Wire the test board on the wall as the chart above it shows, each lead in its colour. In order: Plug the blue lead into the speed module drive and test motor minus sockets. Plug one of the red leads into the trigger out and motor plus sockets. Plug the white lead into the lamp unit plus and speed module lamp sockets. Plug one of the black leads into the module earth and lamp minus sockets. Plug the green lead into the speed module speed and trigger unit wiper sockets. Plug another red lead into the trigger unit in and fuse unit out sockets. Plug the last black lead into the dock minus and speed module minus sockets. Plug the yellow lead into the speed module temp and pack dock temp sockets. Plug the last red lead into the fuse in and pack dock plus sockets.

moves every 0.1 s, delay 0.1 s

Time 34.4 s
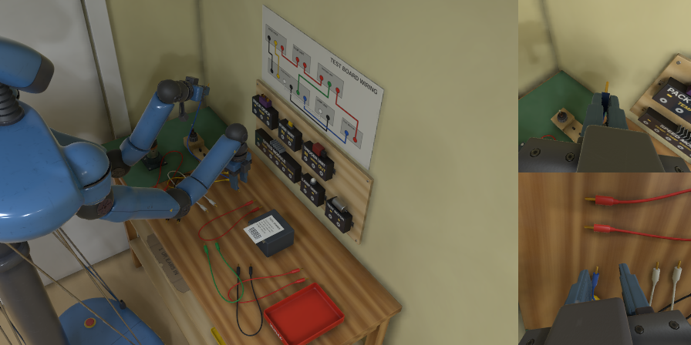C543 R485844603499600501434500425040e436806543 L458768646544549575587500450010e384801587

R504494490512506513500 L529457476505513496500
R504494491512505513500 L529457476505513496500
R505494491513505513500 L529457476505514496500
R506493491513505513500 L529458476504514496500
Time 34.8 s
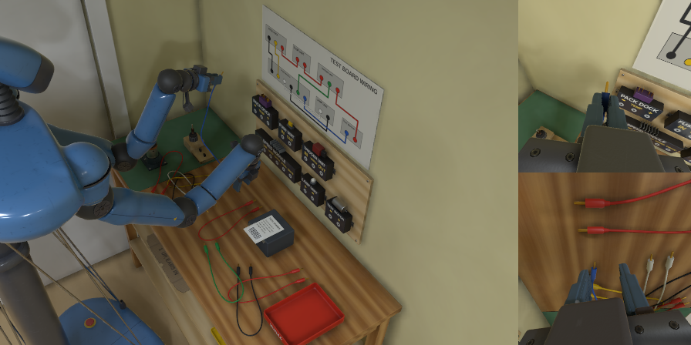C543 R486841599483597518428500430040e441808535 L469751636558542570577500436010e391791584

R506493491513505513500 L528457476504514495500
R506493491514505512500 L527460476504513495500
R505493490514505512500 L525467477503512495500
R506492490514505511500 L519480482502509496500
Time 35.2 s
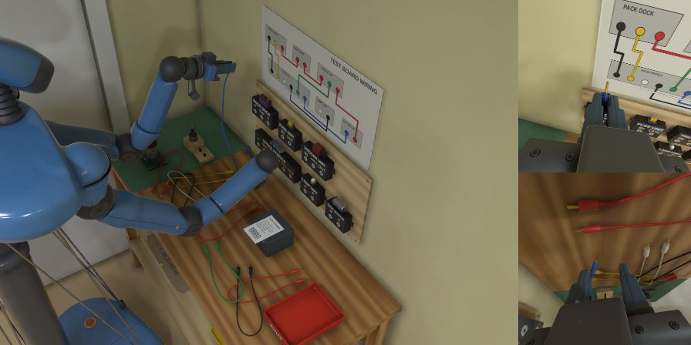C543 R489838595466584542423500436040e446810527 L483731624576532557560500420010e397780582

R506492490514505511500 L510499489502506498500
R506492491515505511500 L503511495501503499500
R507491491515505511500 L500514499
R507492491513505510500 L500513500
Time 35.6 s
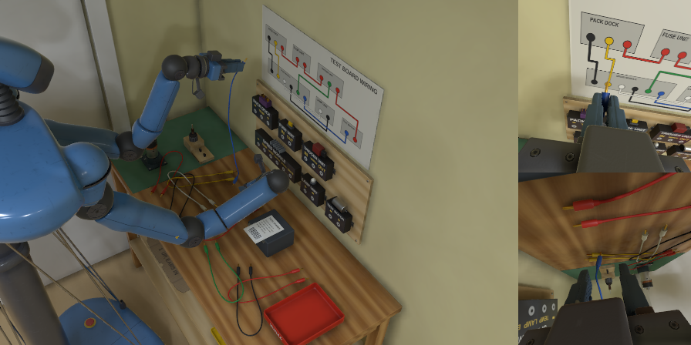C543 R492835590457566561418500443040e447813519 L489728619582528550552500415010e398779581

R505493492511504508500 L500511500
R503495495508503505500 L499507500
hold
hold
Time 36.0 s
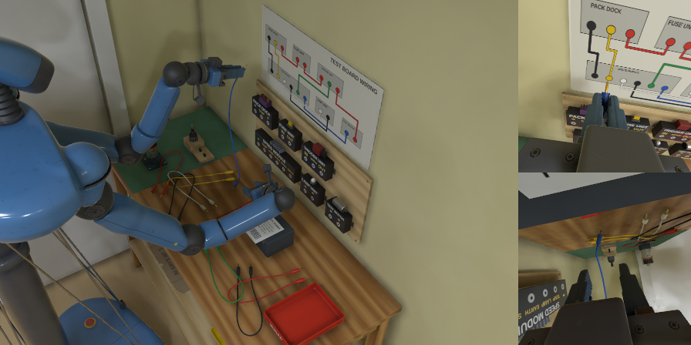C543 R494832587454549574415500448040e448814514 L489733619582528550552500415010e396783581

hold
hold
hold
R500501501500500500497
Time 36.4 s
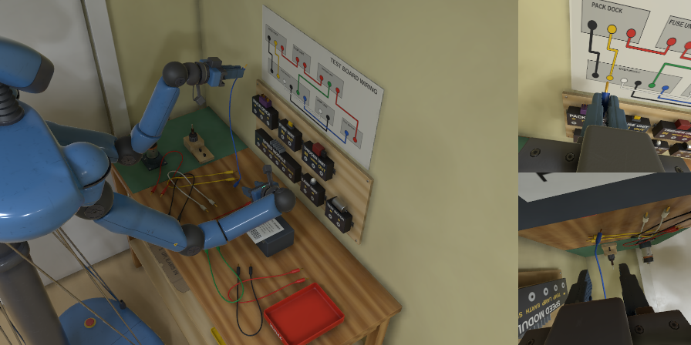C543 R494832587454549574415500448040e448814513 L488733619582528550552500415010e396783581

R498509506501500500500
R495519513
R492528520502500501500
R490534525503500502500
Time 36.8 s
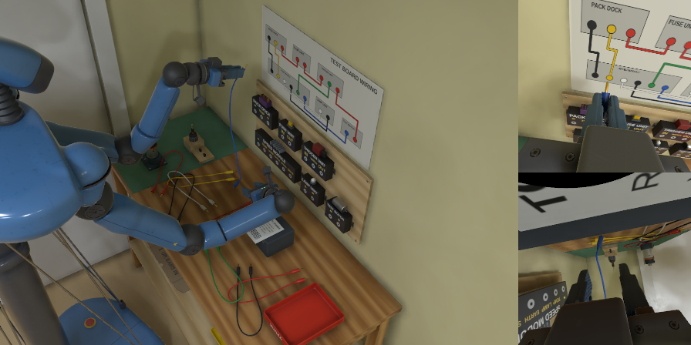C543 R493836590454548575415500448040e447814514 L488733619582528550552500415010e396783581

R488532526
R487526526502500501500
R487518525
R486511523
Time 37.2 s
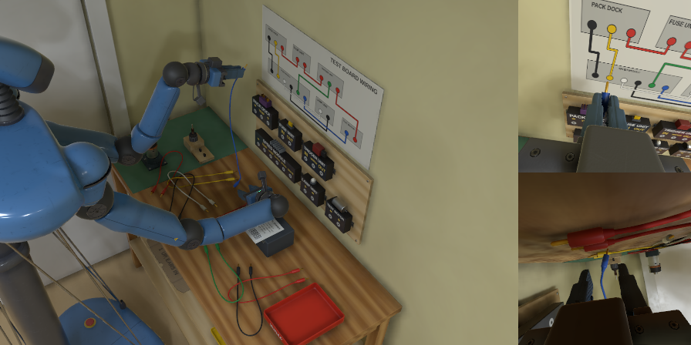C543 R489849601453544576415500447037e446813519 L489733619582528550552500415010e396783581

R487507520
R489505516
R493503512
R495502508
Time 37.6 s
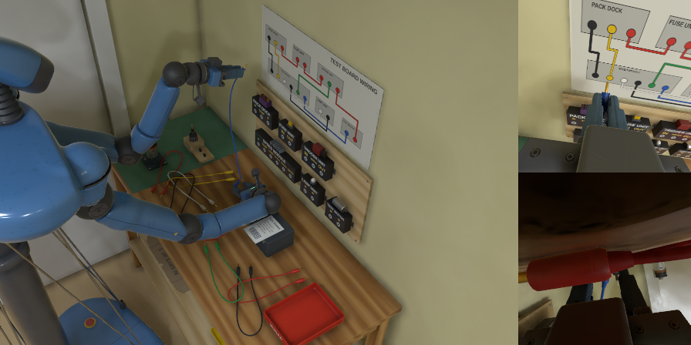C543 R484853610453544577415500447037e445812524 L488733619582528550552500415010e396783581

R498500504
hold
hold
hold
R499500499500500500462
